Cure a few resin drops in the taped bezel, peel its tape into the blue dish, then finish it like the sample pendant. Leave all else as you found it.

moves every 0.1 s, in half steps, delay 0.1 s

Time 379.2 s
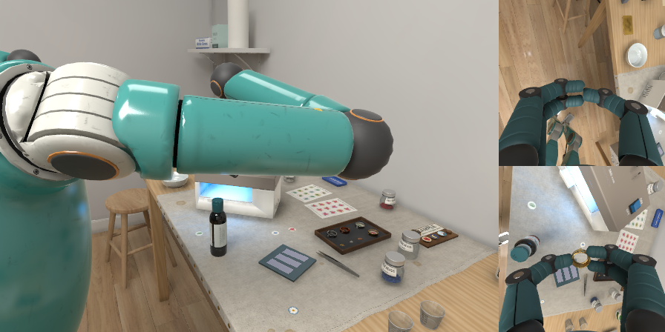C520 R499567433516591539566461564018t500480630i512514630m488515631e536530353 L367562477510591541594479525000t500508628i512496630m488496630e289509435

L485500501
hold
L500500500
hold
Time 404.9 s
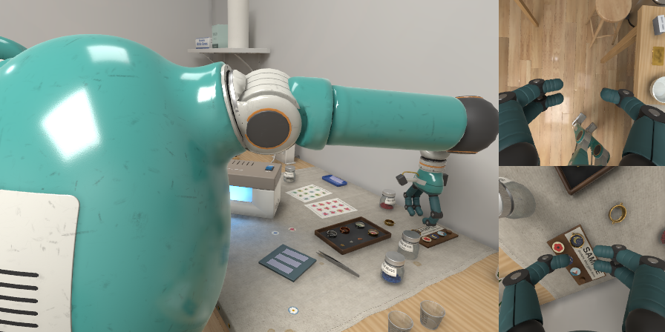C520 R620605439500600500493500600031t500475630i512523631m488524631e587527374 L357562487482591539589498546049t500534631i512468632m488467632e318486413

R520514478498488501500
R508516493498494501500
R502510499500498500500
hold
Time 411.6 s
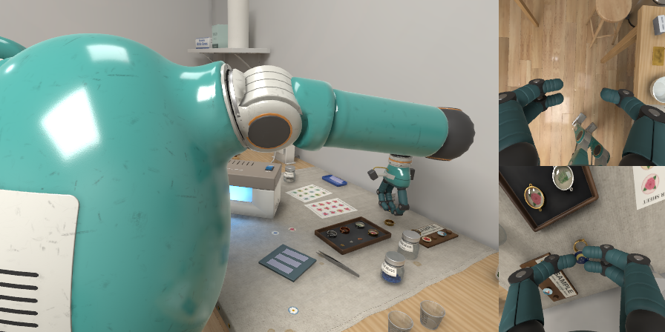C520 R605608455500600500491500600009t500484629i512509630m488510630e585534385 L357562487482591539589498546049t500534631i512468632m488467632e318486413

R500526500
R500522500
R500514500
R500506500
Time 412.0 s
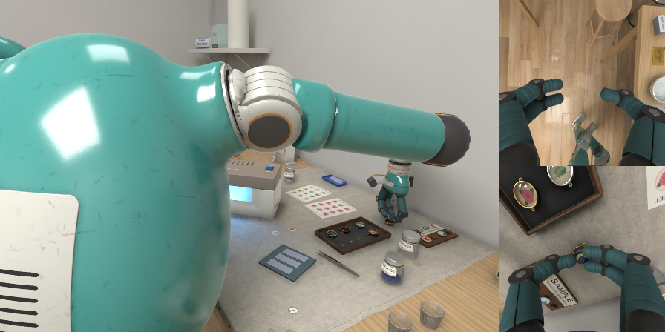C520 R605614455500600500491500600009t500484629i512509630m488510630e584537385 L357562487482591539589498546049t500534631i512468632m488467632e318487413

hold
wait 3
R498502501
R496504501
hold
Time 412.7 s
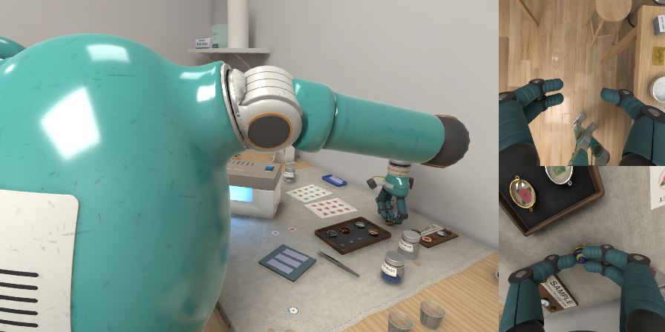C520 R605614455500600500491500600009t500484629i512509630m488510630e584537385 L357562487482591539589498546049t500534631i512468632m488467632e318487413

R500502500
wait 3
Rt500502499i500500499m500499499
Rt500498500i500506500m500504500
Rt500493502i500512501m500510501
Rt500492501i500513501m500512501
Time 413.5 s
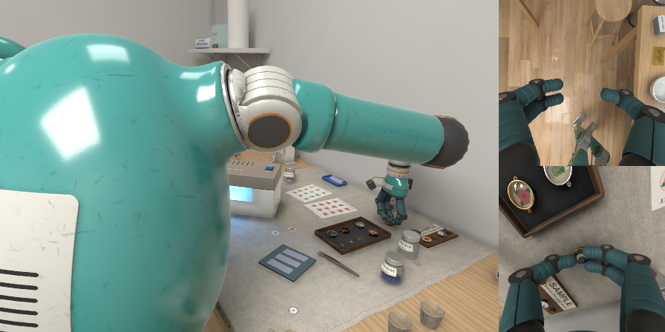C520 R604615455500600500491500600009t500484629i512510630m488511630e584537385 L357562487482591539589498546049t500534631i512468632m488467632e318487413

hold
Ri500505500
hold
hold
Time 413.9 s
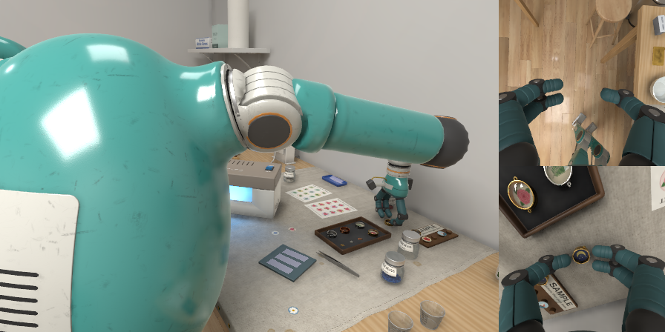C520 R604615455500600500491500600029t500476630i512522631m488522631e584537385 L357562487482591539589498546049t500534631i512468632m488467632e318487413

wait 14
R500490500
R500478500
R506464498500506500500
R515460495500514500500
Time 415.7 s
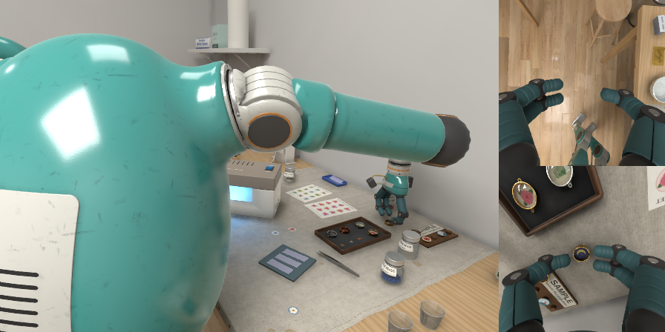C520 R604613455500600500491500600030t500476630i512523631m488523631e584536385 L357562487482591539589498546049t500534631i512468632m488467632e318487413

R528470488500526500500
R539486484500538500500
R548494481500546500500
R552494479500550500500
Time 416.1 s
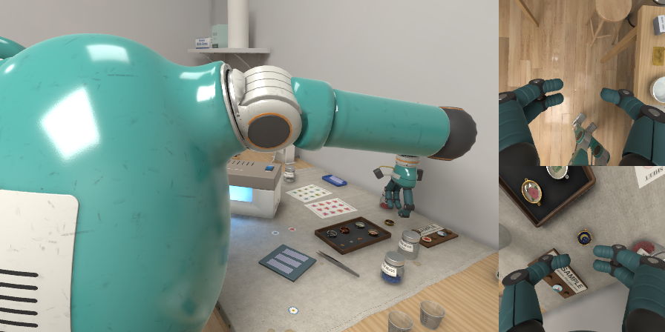C520 R610607453500600500509500600030t500476630i512523631m488523631e585533384 L357562487482591539589498546049t500534631i512468632m488467632e318487413

R553496477500550500500
R553496477499550498500
R548496481499548498500
R543496483500542500500
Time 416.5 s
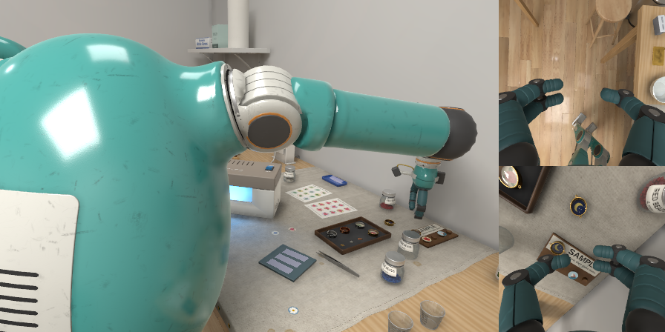C520 R621606448500600500545500589030t500476630i512523631m488523631e585533384 L357562487482591539589498546049t500534631i512468632m488467632e318487413

R535504485500534500500
R526512489500524500500
R515518495499512498500
R506520498499504498500
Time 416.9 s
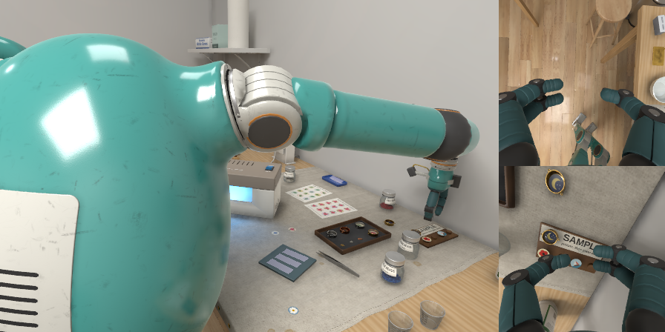C520 R629606445499600500566500575030t500476630i512523631m488523631e584535386 L357562487482591539589498546049t500534631i512468632m488467632e318487413

R500514500
hold
hold
hold
hold
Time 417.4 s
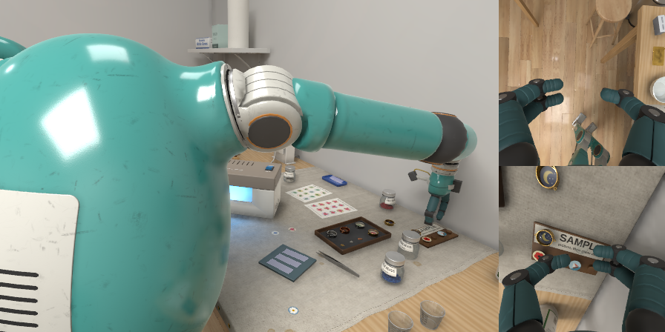C520 R629609445500600500568500573030t500476630i512523631m488523631e584536387 L357562487482591539589498546049t500534631i512468632m488467632e318487413

R500512500
R499522503
R499530503
R499528503
R498524501
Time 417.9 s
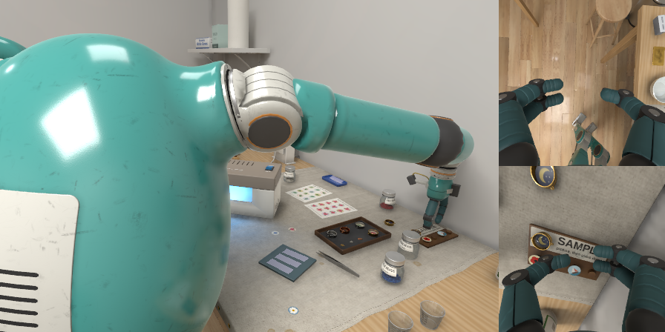C520 R629613445500600500568500573030t500476630i512523631m488523631e583538388 L357562487482591539589498546049t500534631i512468632m488467632e318487413

R499516498
R499510498
hold
R500504500
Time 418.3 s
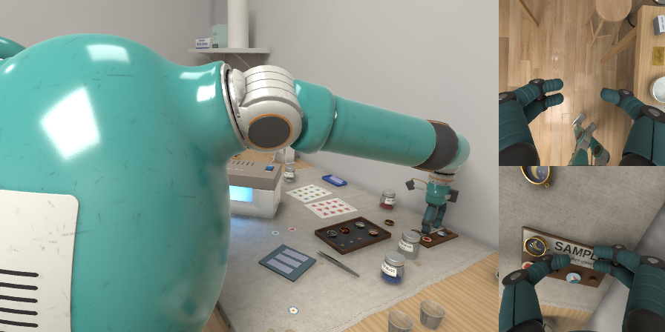C520 R629616445500600500568499573030t500476630i512523631m488523631e582540389 L357562487482591539589498546049t500534631i512468632m488467632e318486413

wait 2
Rt500506500i500495500m500495500
hold
Rm500495500
Rt500503500i500495500m500495500
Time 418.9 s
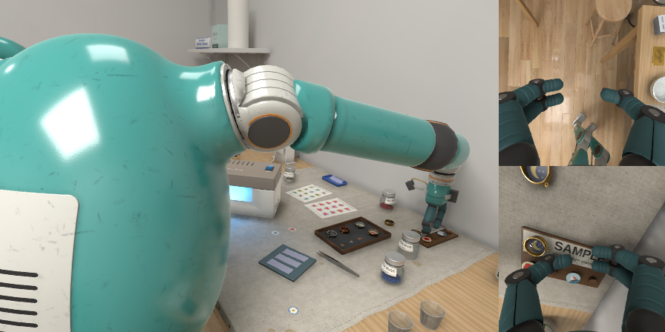C520 R629617445500600500568500573023t500480629i512520630m488520630e582540389 L357562487482591539589498546049t500534631i512468632m488467632e318487413

Ri500495500m500495500
Rt500502500m500495500
Rt500503500i500496500m500495500
Rt500503500i500496500m500495500
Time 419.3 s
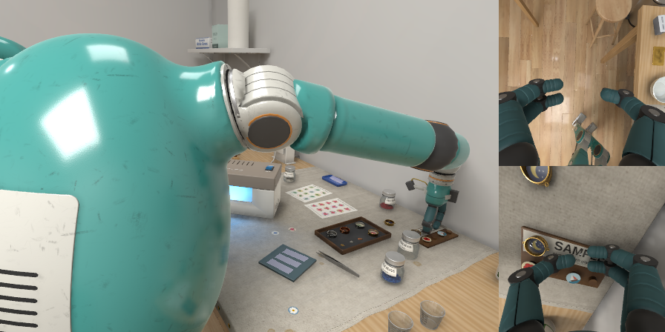C520 R629617445500600500568500573015t500483629i512515630m488514630e582540389 L357562487482591539589498546049t500534631i512468632m488467632e318487413

Rt500499500i500500501m500500501
Rt500501499i500499499m500499499
Rt500503498i500498498m500498498
hold
Ri500497499m500497499
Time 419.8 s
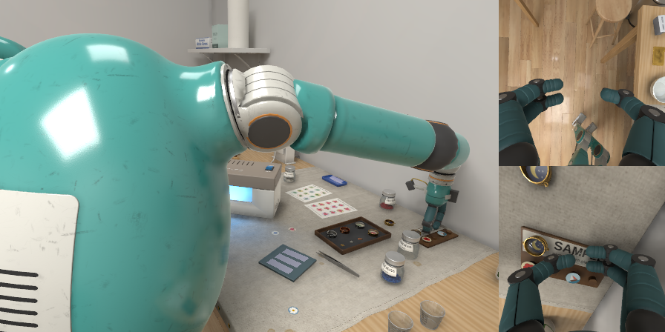C520 R629617445500600500568500573014t500483629i512514630m488513630e582540389 L357562487482591539589498546049t500534631i512468632m488467632e318487413

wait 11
R499500498
R499494498
R500488500
R501482502
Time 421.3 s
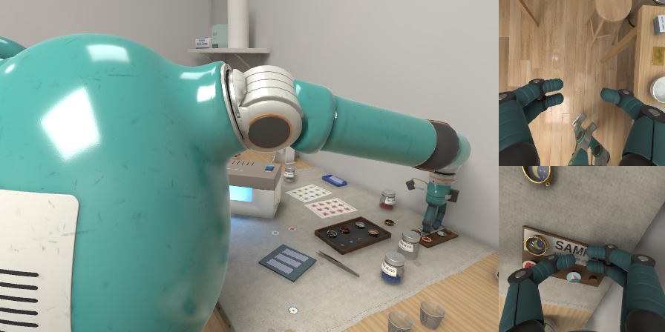C520 R629616445500600500568500574013t500483629i512513630m488513631e582540389 L357562487482591539589498546049t500534631i512468632m488467632e318487413

R498474501
R498464501e507474491
R491462503500496500500e509470488
R474466511500488500500
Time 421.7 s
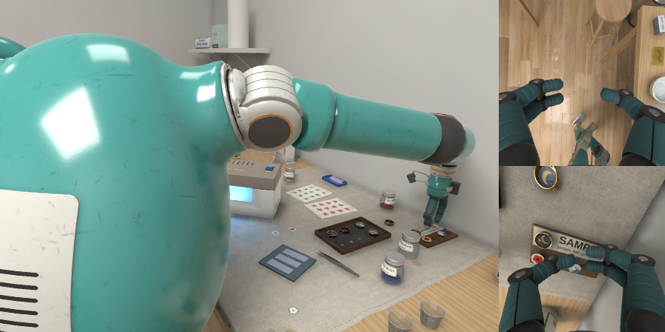C520 R629610445500600500568500574013t500483629i512513630m488513631e584537387 L357562487482590539589498546049t500534631i512468632m488467632e317486413

R454478519499478503500
R439488526501470502500
R432496528500468500500
R432496528500468500500
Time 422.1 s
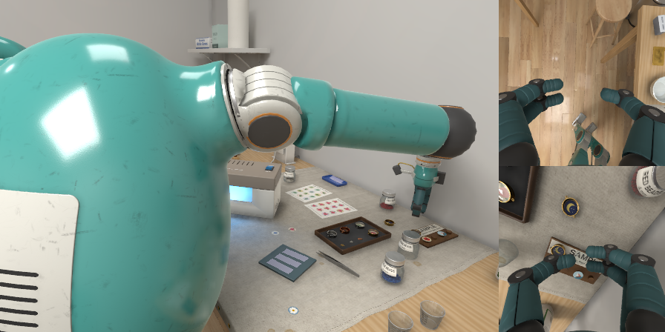C520 R618605449500600500554500584013t500483629i512513630m488513631e585533384 L357562487482591539589498546049t500534631i512468632m488467632e317487413

R438498524501470502500
R450502520501476502500
R465508515500484500500
R482514509500492500500
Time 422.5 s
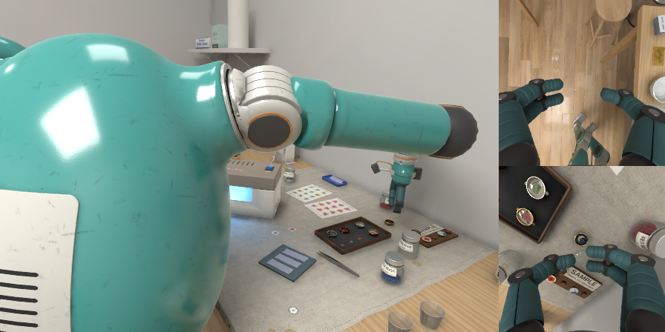C520 R606605454500600500536500593013t500483629i512513630m488513631e585532384 L357562487482591539589498546049t500534631i512468632m488467632e317487413

R494514502
hold
hold
hold
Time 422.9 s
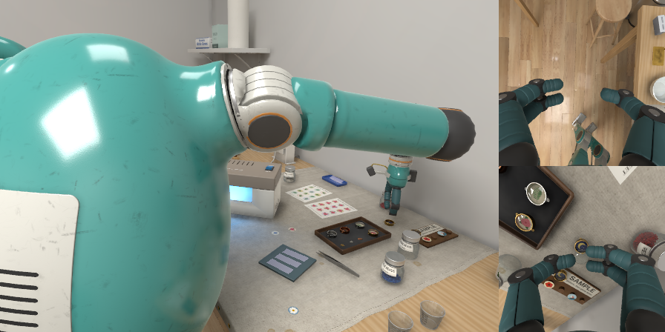C520 R605607455500600500534500594013t500483629i512513630m488513631e585534384 L357562487482591539589498546049t500534631i512468632m488467632e317487413

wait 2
R502510499
R502520499
R500526500
R498526501
R500522500
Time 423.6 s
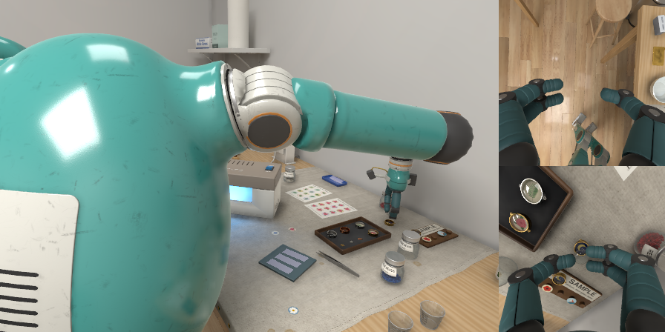C520 R605611455500600500534500594013t500483629i512513630m488513631e584536385 L357562487482591539589498546049t500534631i512468632m488467632e317487413

R500514500
R500508500
hold
hold
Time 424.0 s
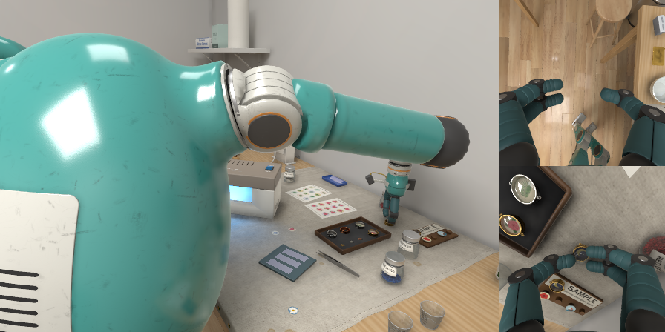C520 R605614455500600500534500594013t500483629i512513630m488513631e584537385 L357562487482591539589498546049t500534631i512468632m488467632e317487413

hold
hold
R500502500
R500504500
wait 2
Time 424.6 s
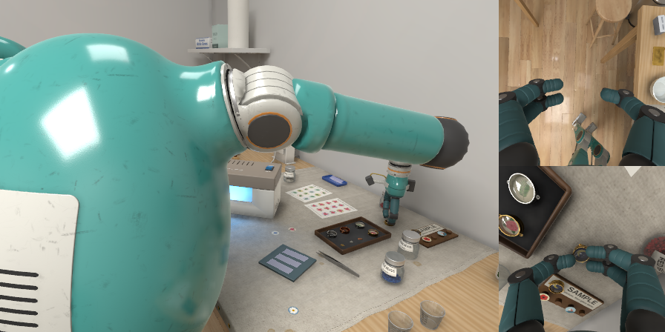C520 R605615455500600500534500594013t500483629i512513630m488513631e584538385 L357562487482591539589498546049t500534631i512468632m488467632e317487413

hold
R497500499
R496500501
R498500501
hold
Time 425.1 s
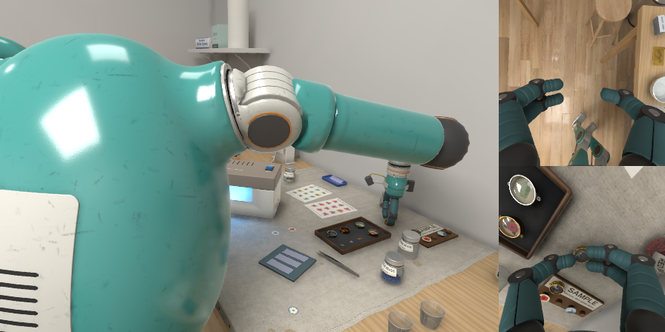C520 R605615455500600500534500594013t500483629i512513630m488513631e584538385 L357562487482591539589498546049t500534631i512468632m488467632e317487413

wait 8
Rt500501500i500498499m500498499
Rt500499500i500499500m500499500
Rt500498500i500502500m500502500
Rt500497500i500504500m500504500
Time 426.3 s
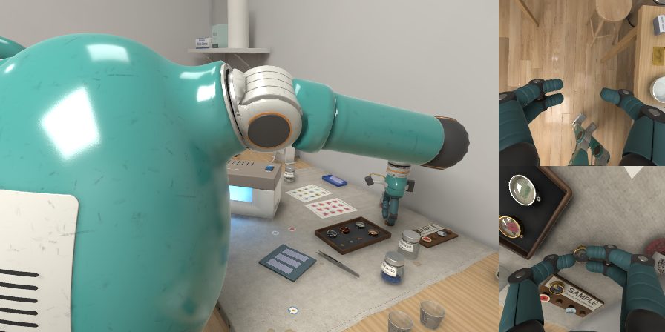C520 R605615455500600500534500594013t500483629i512513630m488513631e584538385 L357562487482591539589498546049t500534631i512468632m488467632e317487413

Rt500493500i500509500m500509500
Ri500509500m500509500
Rt500496500
Rt500499500i500503500
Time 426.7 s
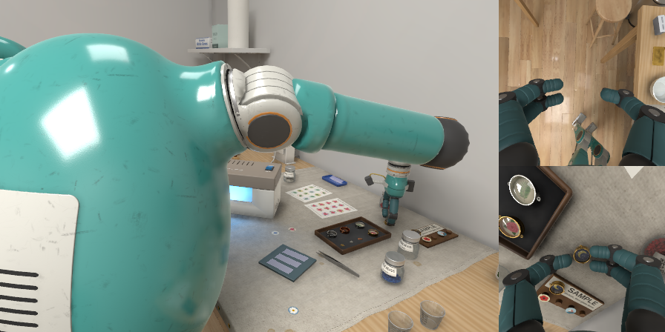C520 R605615455500600500534500594026t500477629i512520630m488519631e584538385 L357562487482591539589498546049t500534631i512468632m488467632e317487413

hold
hold
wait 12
R502492499t500493500i500508500m500508500 Lt500503506i500491511m500492511
R500480500t500488505i500516509m500516509 Lt500509513i500490514m500490514
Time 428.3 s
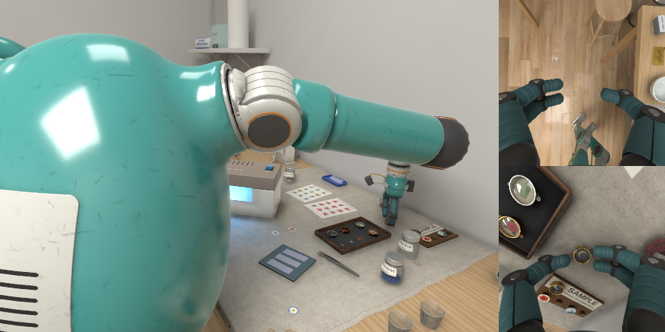C520 R605615455500600500534500594030t500476629i512523631m488523631e584538385 L357562487482591539589498546050t500534631i512467632m488467632e317487413

R498464501t500485512i500516513m500516513 Lt500508512m500492511
R495450498501500497500t500487513
R487434488509500490500t500492509i500506507m500507507 Li500500501
R472426476515500482500i500503503e516416437
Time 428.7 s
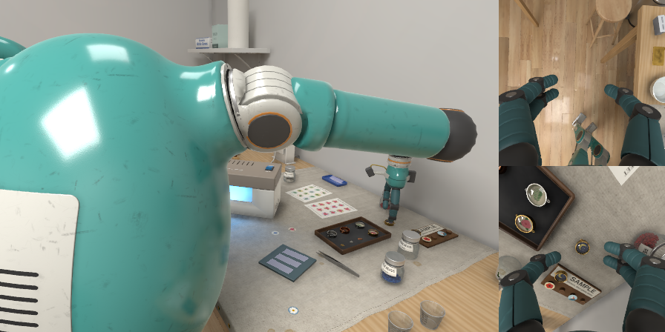C520 R604606455502600502534498594064t500459641i512540643m488540643e585534383 L357562487482591539589498546068t500543644i512457645m488457645e317487413

R463422468518500479500i500502502
R461426467520500478500 Lt500501500
R464432470518500479500
R468446475515500482500t500499500
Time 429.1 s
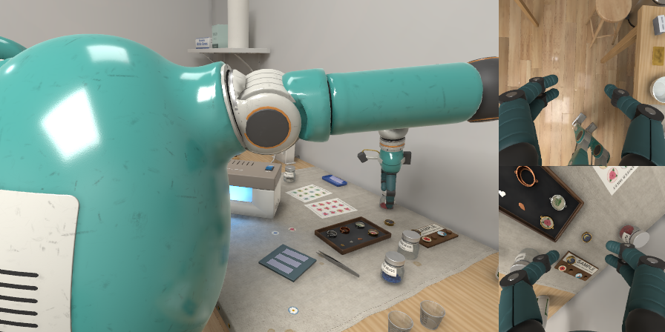C520 R597590448519597515532479592069t500457644i512543645m488543645e587513369 L357562487482591539589498546068t500543644i512457645m488457645e318486413

R478464485509500490500
R487478492506498494500
R494490496
R499496498500500500500
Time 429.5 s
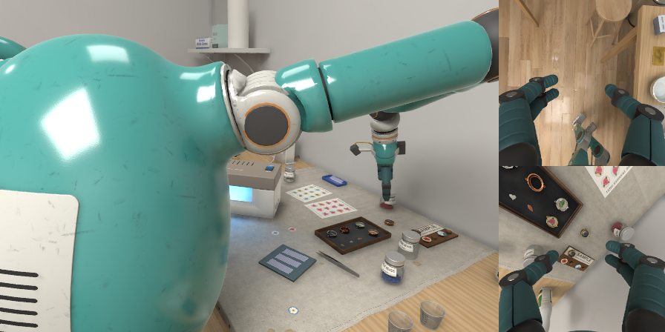C520 R593583445527594522529470591070t500456644i512543645m488543645e583498365 L357562487482591539589498546069t500544644i512457645m488457645e318487413

R500500500
hold
hold
hold
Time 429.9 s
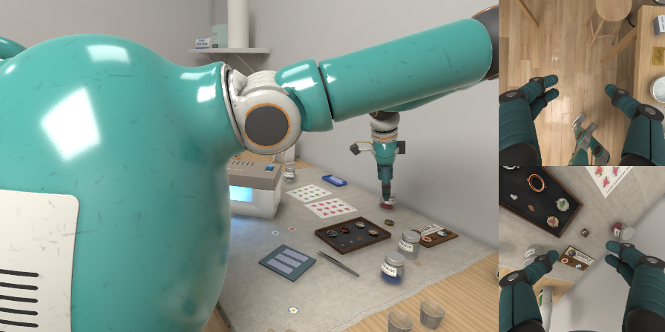C520 R593582445526594522530471591070t500456644i512543645m488543645e583497364 L357562487482591539589498546069t500544644i512457645m488457645e318486413

hold
hold
hold
hold
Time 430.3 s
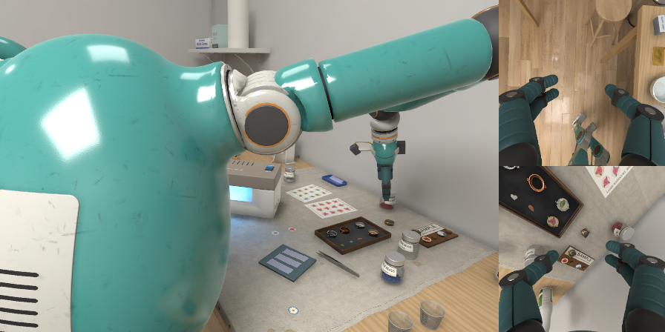C520 R593582445526594522530471591070t500456644i512543645m488543645e583497364 L357562487482591539589498546069t500544644i512457645m488457645e318486413

hold
hold
hold
hold
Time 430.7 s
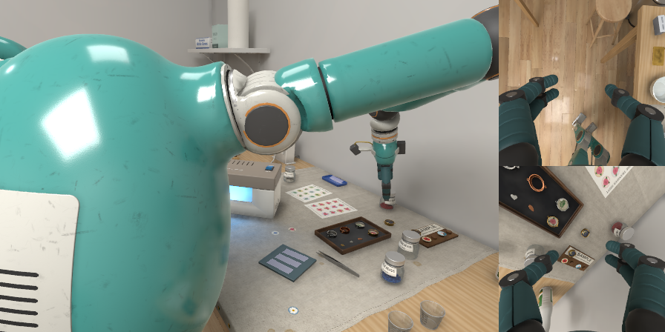C520 R593582445526594522530471591070t500456644i512543645m488543645e583497364 L357562487482591539589498546069t500544644i512457645m488457645e318486413

done
